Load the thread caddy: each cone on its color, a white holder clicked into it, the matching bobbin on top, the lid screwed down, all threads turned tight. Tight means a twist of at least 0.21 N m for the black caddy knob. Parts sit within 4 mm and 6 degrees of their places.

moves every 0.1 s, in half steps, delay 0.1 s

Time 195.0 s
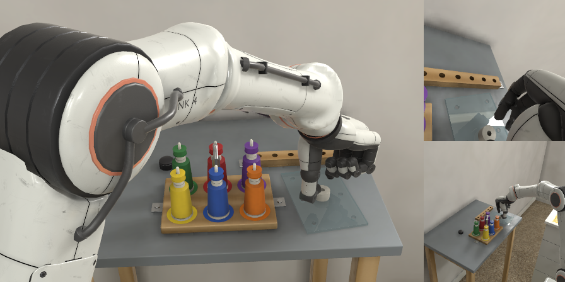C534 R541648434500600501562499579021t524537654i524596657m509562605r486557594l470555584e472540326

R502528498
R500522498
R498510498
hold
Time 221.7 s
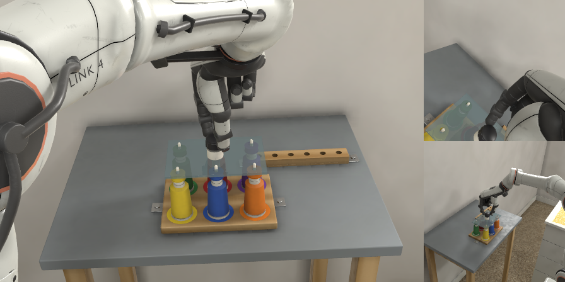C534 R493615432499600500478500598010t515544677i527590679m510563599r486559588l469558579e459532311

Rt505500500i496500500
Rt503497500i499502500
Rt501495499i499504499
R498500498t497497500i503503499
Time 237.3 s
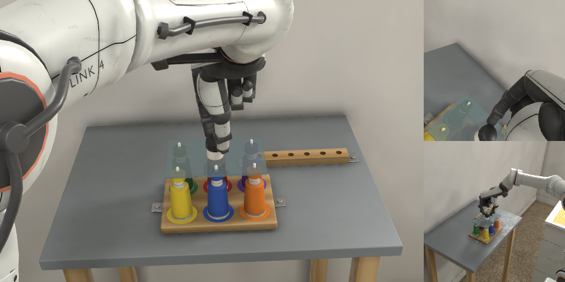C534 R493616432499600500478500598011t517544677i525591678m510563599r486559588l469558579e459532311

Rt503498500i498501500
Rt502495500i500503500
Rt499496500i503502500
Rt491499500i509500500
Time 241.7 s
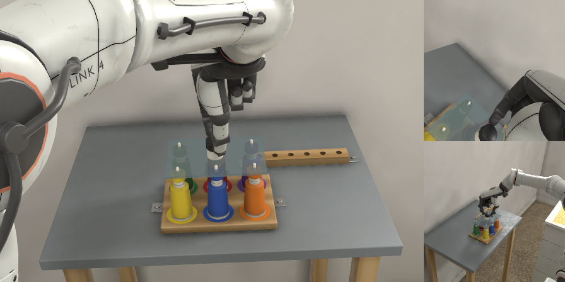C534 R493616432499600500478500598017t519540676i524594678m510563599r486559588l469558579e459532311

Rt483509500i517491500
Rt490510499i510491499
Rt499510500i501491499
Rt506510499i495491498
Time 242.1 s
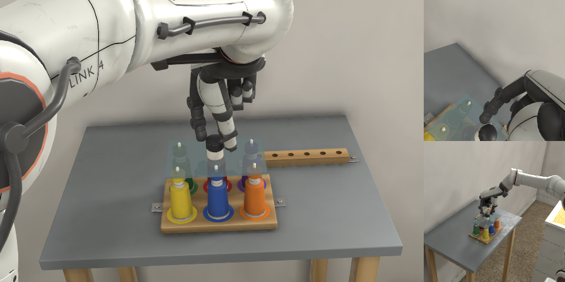C534 R493616432499600500478500598004t501549676i542585678m510563599r486559588l469558579e459532311

Rt507509499i494490498
Rt508505500i495493498
Rt508504500i495494498
Rt510503500i494495498
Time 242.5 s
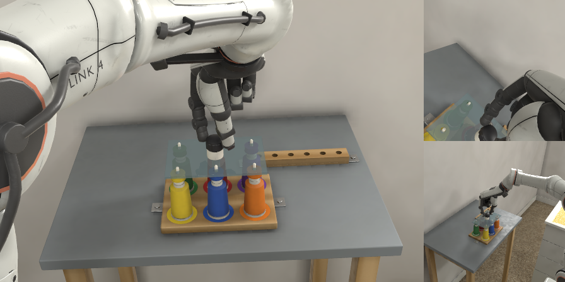C534 R493616432499600500478500598000t503551676i539584679m510563599r486559588l469558579e459532311

Rt512503499i493495498
Rt513503498i492495497
Rt513505498i491494497
Rt512506498i492493497
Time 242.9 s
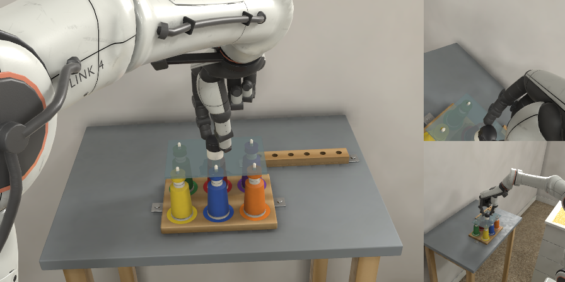C534 R493616432499600500478500598008t512546677i531589679m510563599r486559588l469558579e459532311

Rt510507498i493492498
Rt508508498
Rt503497500i498501500
Rt501495500i499504500
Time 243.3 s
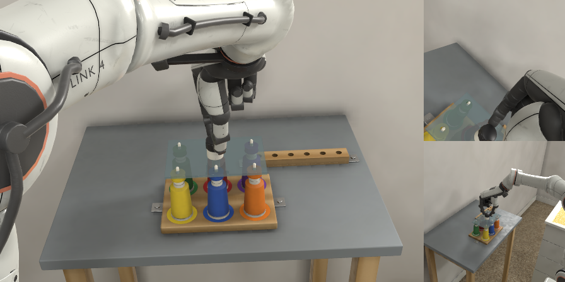C534 R493616432499600500478500598011t521544677i522591679m510563599r486559588l469558579e459532311

Rt499495499i502504499
Rt492498499i507502499
Rt485503500i514497500
Rt482508500i517492500
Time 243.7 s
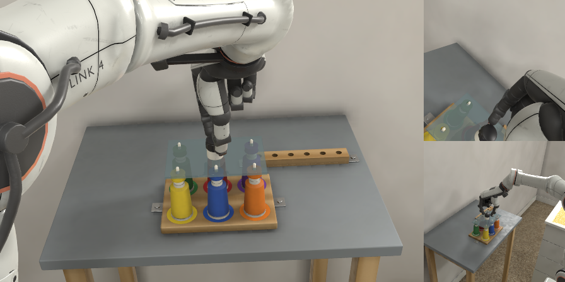C534 R493616432499600500478500598017t517540676i527594678m510563599r486559588l469558579e459532311

Rt487510500i513490500
Rt496510500i505491499
Rt503510500i497491499
Rt507510499i494491498
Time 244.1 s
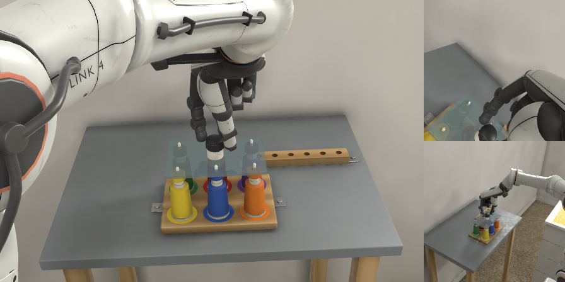C534 R493616432499600500478500598001t502550677i541583678m510563599r486559588l469558579e459532311

Rt508505500i495494499
Ri496495498
Rt509502500i495495498
R500500498t510502499i494496498
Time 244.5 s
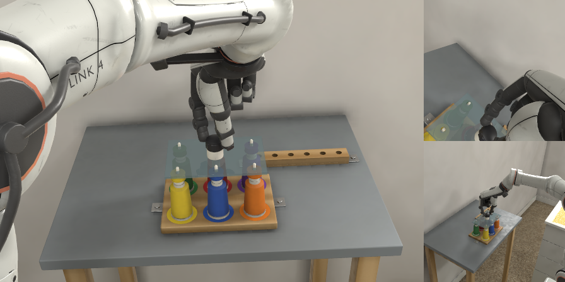C534 R493616432499600500478500598000t505552677i538583678m510563599r486559588l469558579e459532311

Rt511502498i492496497
Rt512503498i492495497
Rt513505498i492494497
Rt512506498i493493498
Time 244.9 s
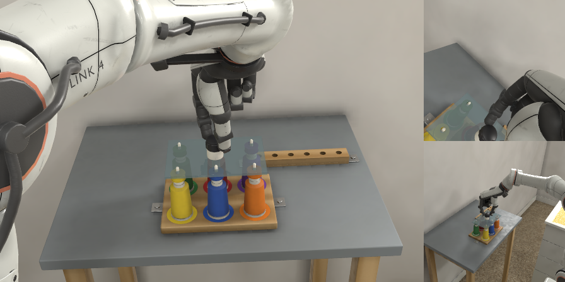C534 R493616432499600500478500598008t512546676i530588678m510563599r486559588l469558579e459532311

Rt510508498i494492498
Rt505499500i496501500
Rt502496500i498503500
Rt501495500i500504500
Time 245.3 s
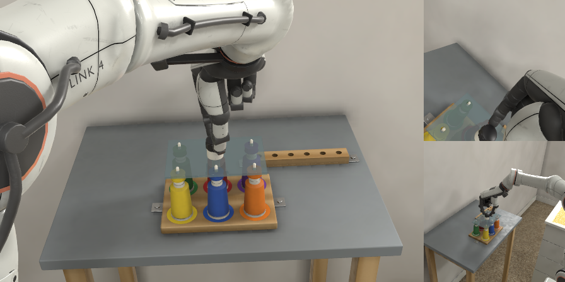C534 R493616432499600500478500598012t520543677i522591679m510563599r486559588l469558579e459532311

Rt496497500i505503500
Rt488501500i512499500
Rt482507500i517494500
Rt483510500i516491500
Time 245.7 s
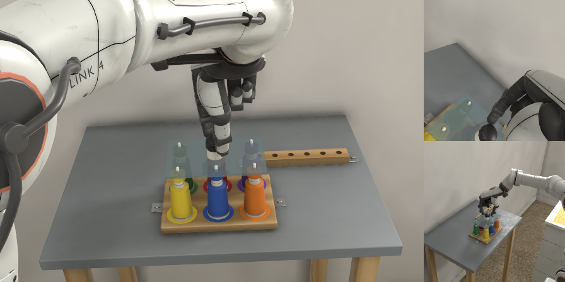C534 R493616432499600500478500598016t513540677i530593679m510563599r486559588l469558579e459532311

Rt491510499i508491499
Rt501510499i500491498
Rt507510499i495490498
Rt509506500i495493499
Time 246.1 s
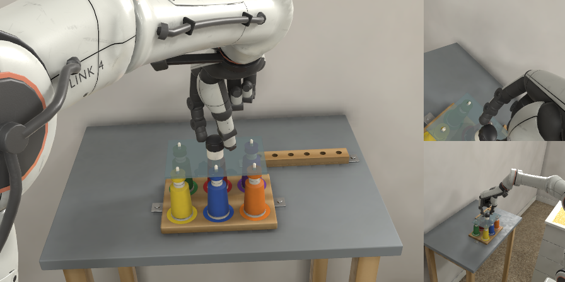C534 R493616432499600500478500598000t502552676i541583678m510563599r486559588l469558579e459532311

Ri495494499
Rt508503500i494495498
Rt510503499i494495497
Rt512502499i493496497
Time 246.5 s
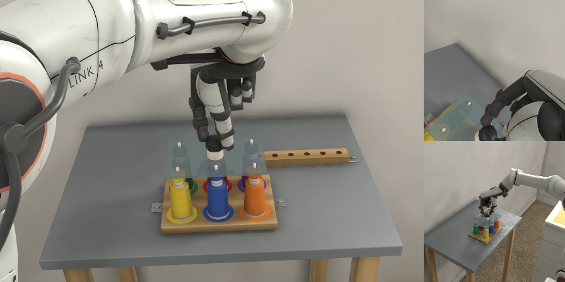C534 R493616432499600500478500598001t505551677i537584679m510563599r486559588l469558579e459532311

Rt513503498i492495497
Rt513504498i491494497
Rt513506498i492493498
Rt512508498i494492498
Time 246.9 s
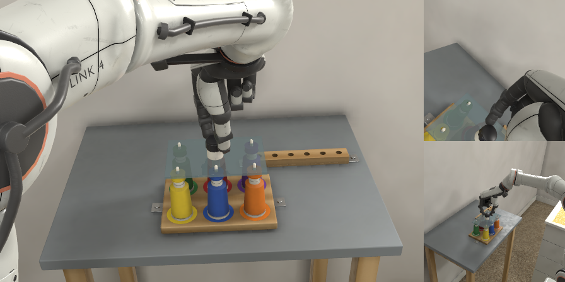C534 R493616432499600500478500598010t514545676i528590678m510563599r486559588l469558579e459532311

Rt506500500i496499500
Rt503497500i498501500
Rt501495500i499503500
Rt498496499i502503499
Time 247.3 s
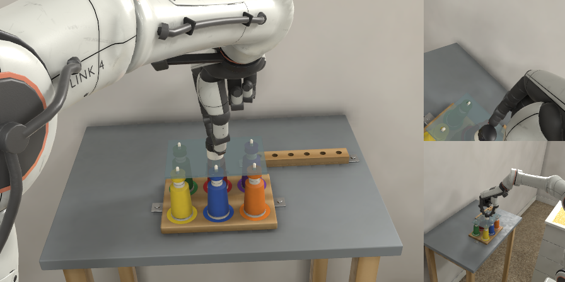C534 R493616432499600500478500598014t521542677i522592679m510563599r486559588l469558579e459532311

R500500498t491499500i509500500
Rt484505500i516496500
Rt482509500i517491500
Rt488510500i511491499
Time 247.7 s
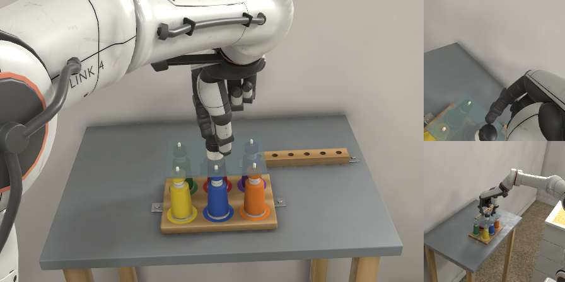C534 R493616432499600500478500598014t509542677i535592679m510563599r486559588l469558579e459532311

Rt497510500i502491499
Rt505510499i496491498
Rt508510499i494491498
Rt507505500i495493499
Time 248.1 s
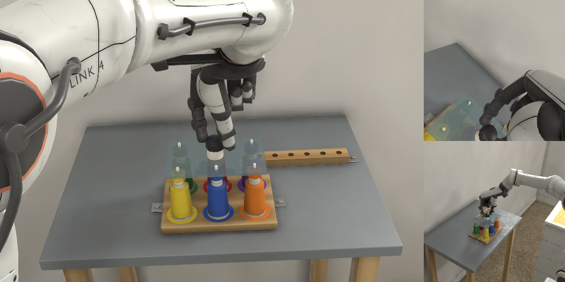C534 R493616432499600500478500598000t503553676i540583678m510563599r486559588l469558579e459532311

Rt508503500i495494498
Rt509503500i495495498
Rt510503499i493495497
Rt511503498i492495497
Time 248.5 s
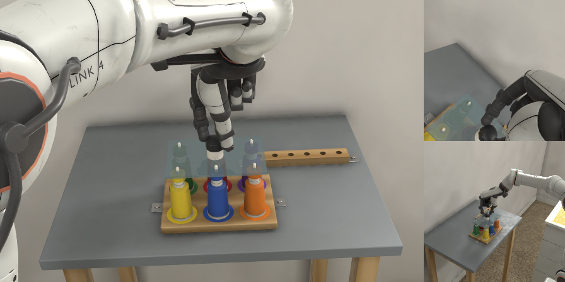C534 R493616432499600500478500598002t506550677i536585679m510563599r486559588l469558579e459532311

Rt512504498i491495497
Rt512505498i492494498
Rt511507498i493493498
Rt510508498
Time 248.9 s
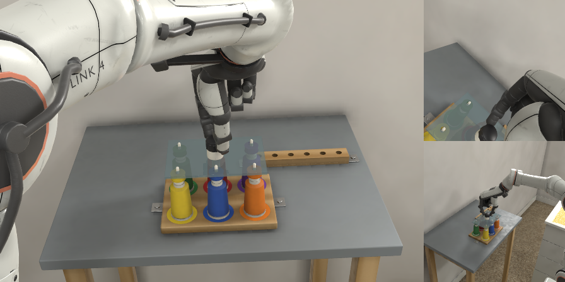C534 R493616432499600500478500598010t516545677i526590679m510563599r486559588l469558579e459532311

Rt504498500i497501500
Rt502495500i499504500
Rt500495499i501504499
Rt494497499i506502499
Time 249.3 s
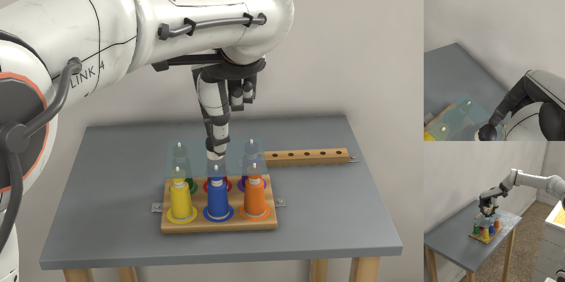C534 R493616432499600500478500598015t521541677i522593679m510563599r486559588l469558579e459532311

Rt486502500i513498500
Rt482508500i517493500
Rt484510500i514491500
Rt493510500i506491500
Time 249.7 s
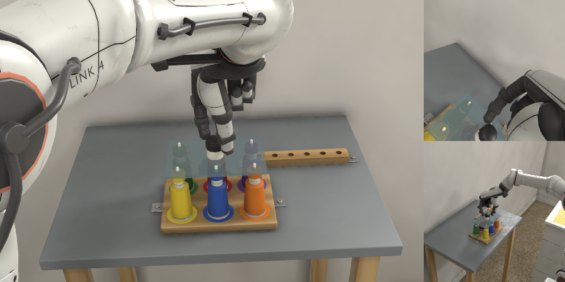C534 R493616432499600500478500598011t505544677i538590678m510563599r486559588l469558579e459532311

Rt502510500i498491499
Rt508510499i495490498
Rt509506499i495493498
Rt508504499
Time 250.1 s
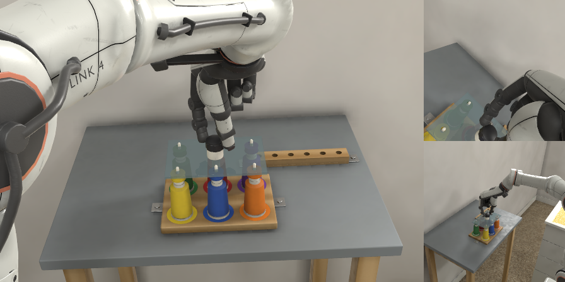C534 R493616432499600500478500598000t503553677i539583678m510563599r486559588l469558579e459532311

Rt509503500i495495498
Rt510502500i494496498
Rt511502499i492496498
Rt513503498i492495497
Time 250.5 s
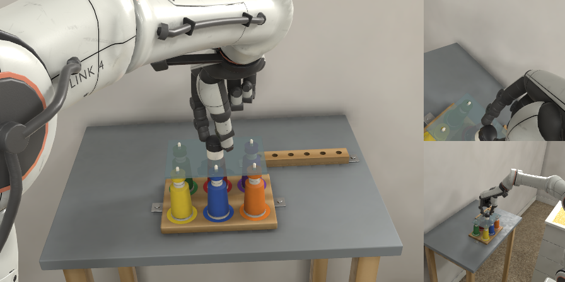C534 R493616432499600500478500598003t507549677i536586679m510563599r486559588l469558579e459532311

Rt513504498i491494497
Rt512506498i492493497
Rt511508498i494492498
Rt506499500i496500500
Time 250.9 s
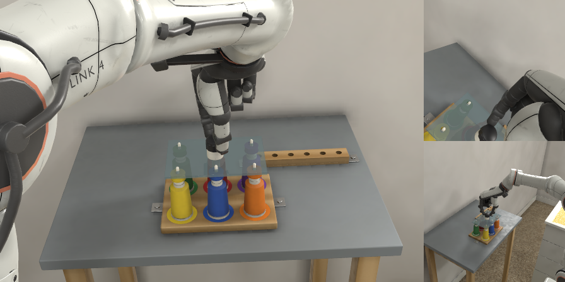C534 R493616432499600500478500598011t517544677i524590678m510563599r486559588l469558579e459532311

Rt503497500i498502500
Rt502496500i500504500
Rt497497499i504503499
Rt489500500i510500500
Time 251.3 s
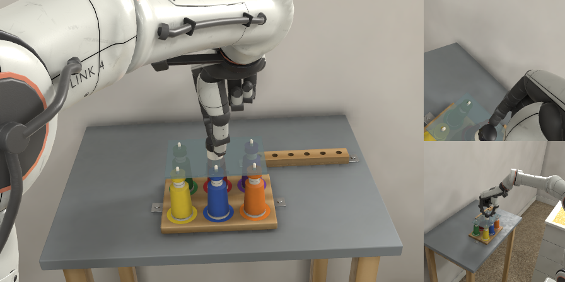C534 R493616432499600500478500598016t521540677i522594679m510563599r486559588l469558579e459532311

Rt483505500i516494500
Rt482509500i516491500
Rt490510499i510491499
Rt499510500i501491499
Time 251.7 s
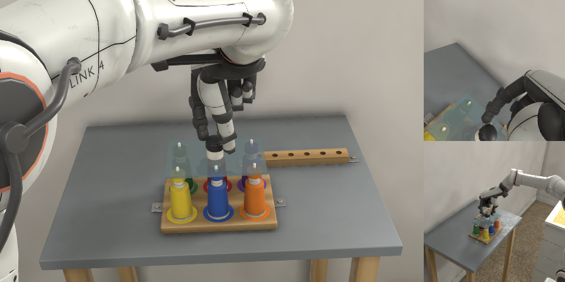C534 R493616432499600500478500598008t502545677i540588678m510563599r486559588l469558579e459532311

Rt506510499i496490498
Rt508509499i494490498
Rt508505500i495493498
Rt508504500i494494498
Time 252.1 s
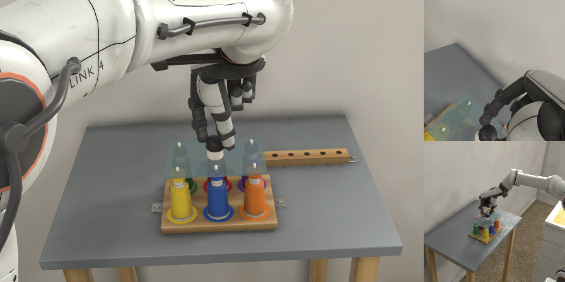C534 R493616432499600500478500598000t503552676i540583679m510563599r486559588l469558579e459532311

Rt510503500i494495498
Rt511503499i493495497
Rt513503498i492495497
R500500498t513504498i491494497
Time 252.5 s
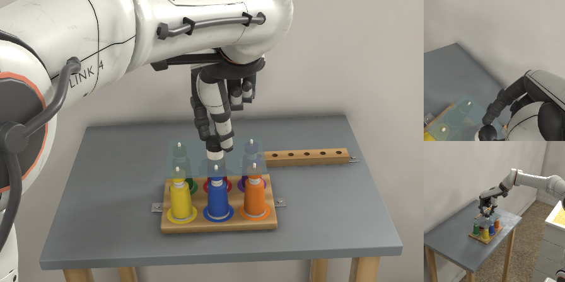C534 R493616432499600500478500598006t508548677i534588679m510563599r486559588l469558579e459532311

Rt513506498i492493497
Rt511507498i494492498
Ri496491498
Rt503498500i498501500
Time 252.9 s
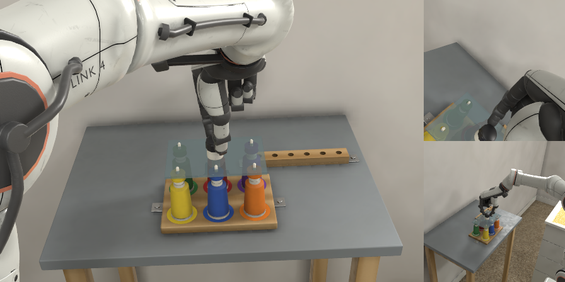C534 R494616432499600500478500598011t520544677i524590678m510563599r486559588l469558579e459532311

Rt501495500i499504500
Rt499495500i502504500
Rt492498500i507502500
Rt485503500i514497500
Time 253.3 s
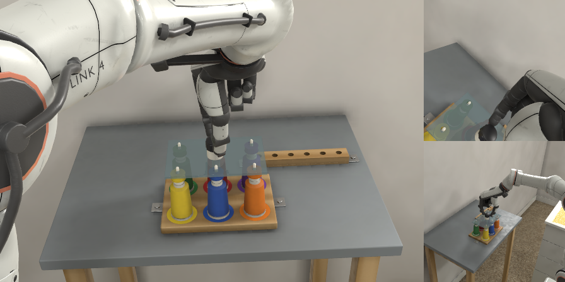C534 R493616432499600500478500598017t521540677i523594679m510563599r486559588l469558579e459532311

Rt482508500i517492500
Rt487510499i513490499
Rt495510499i504491499
Rt503510499i497491498
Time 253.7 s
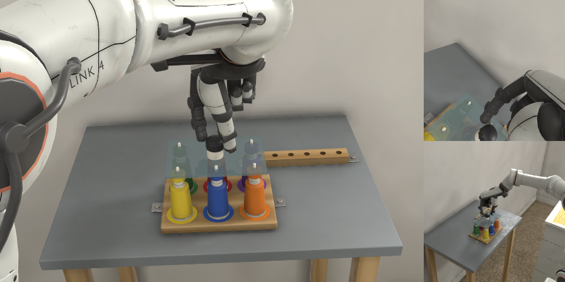C534 R493616432499600500478500598005t501548677i542585678m510563599r486559588l469558579e459532311

Rt507510499i494491498
Rt508505500i495494498
Ri496495499
Rt509503500i495496498
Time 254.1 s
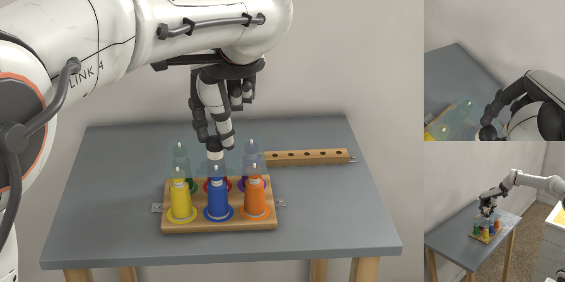C534 R493616432499600500478500598000t504552676i538583678m510563599r486559588l469558579e459532311

Rt510502499i494496498
Rt512502499i493496498
Rt513503498i492495497
Rt513505498i492494497
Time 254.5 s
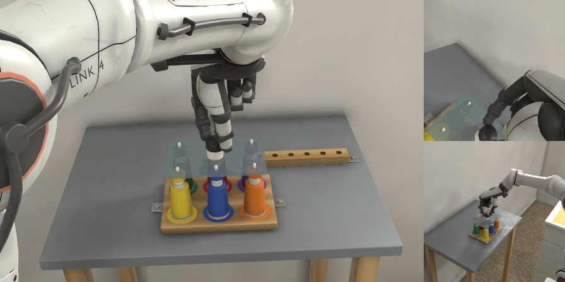C534 R493616432499600500478500598006t509547677i533587679m510563599r486559588l469558579e459532311

Rt512506498i492493498
Rt510508498
Rt505499500i496501500
Rt503496500i499503500
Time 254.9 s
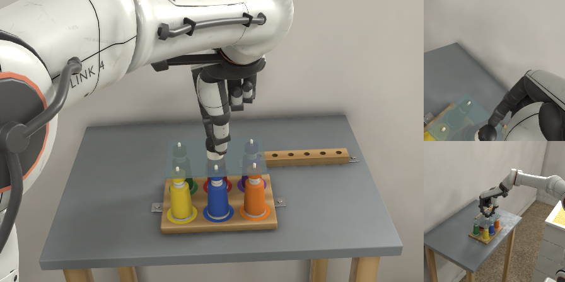C534 R493616432499600500478500598011t519544677i523590679m510563599r486559588l469558579e459532311

Rt501496500i500504500
R500500498t496497500i505503500
Rt488501500i512499500
Rt482506500i517494500
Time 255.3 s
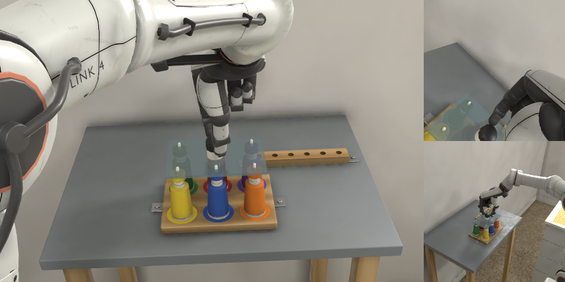C534 R493616432499600500478500598017t519539677i525594679m510563599r486559588l469558579e459532311

Rt483510499i515491499
Rt491510499i507491499
Rt501510500i500491499
Rt507510500i495490499
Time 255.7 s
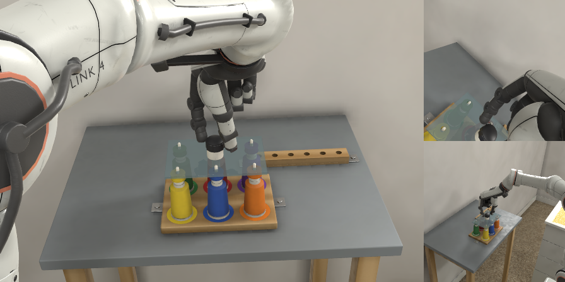C534 R493616432499600500478500598003t501549676i541585678m510563599r486559588l469558579e459532311

Rt509506500i495492498
Ri495494498
Rt508504499i495494497
Rt510503499i494495497
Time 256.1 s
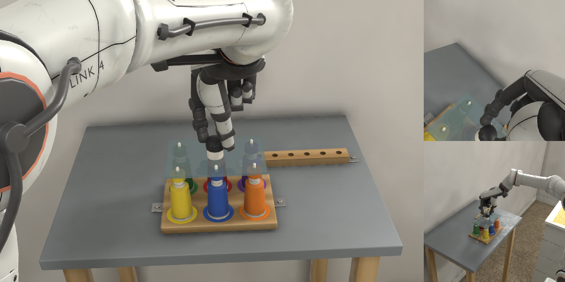C534 R493616432499600500478500598000t504552676i539583679m510563599r486559588l469558579e459532311

Rt511503499i492496497
Rt513503499i491495498
Rt513504499i491494498
Rt513506498i492493498
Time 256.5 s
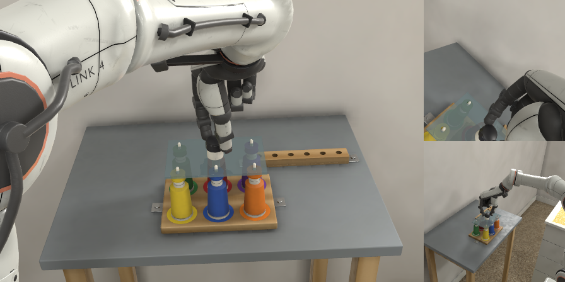C534 R493616432499600500478500598008t510546677i530589679m510563599r486559588l469558579e459532311

Rt511508497i494491497
Rt506499499i496499499
Rt503497499i498502499
Rt502495500i500504500
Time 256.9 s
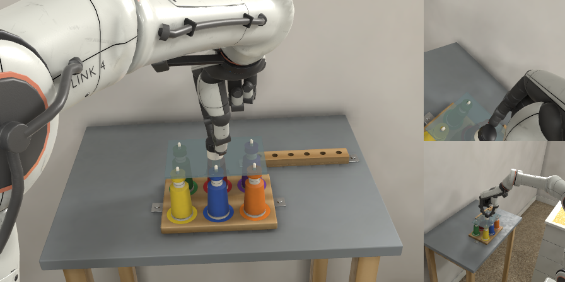C534 R494616432499600500478500598013t520543676i522591679m510563599r486559588l469558579e459532311

Rt499497500i503503500
Rt491499500i509500500
Rt484505500i515495500
Rt482509500i517491500
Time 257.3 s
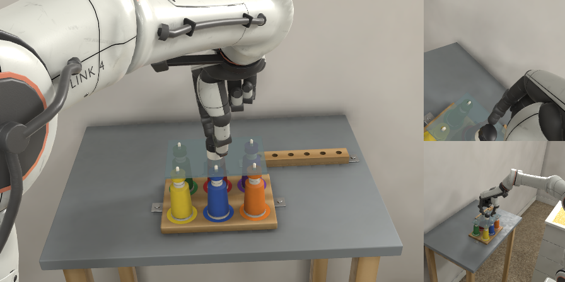C534 R493616432499600500478500598017t515540676i528594678m510563599r486559588l469558579e459532311

Rt488510500i511491499
Rt497510500i503491499
Rt505510499i496491498
Rt508509499i495490498
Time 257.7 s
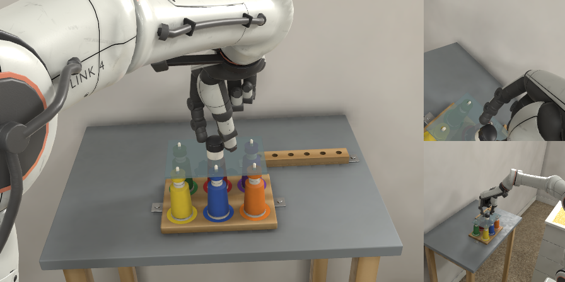C534 R493616432499600500478500598001t501551676i541584678m510563599r486559588l469558579e459532311

Rt508504500i495493499
Rt508503500i495494498
Rt509503500i494495498
Rt510503499i493496497
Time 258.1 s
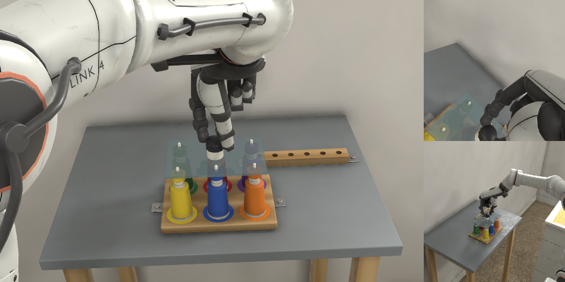C534 R493616432499600500478500598001t505551677i538584679m510563599r486559588l469558579e459532311

Rt512503498i492496497
Rt512504498i491495497
Rt512505498i492494498
Rt511506498i493492498
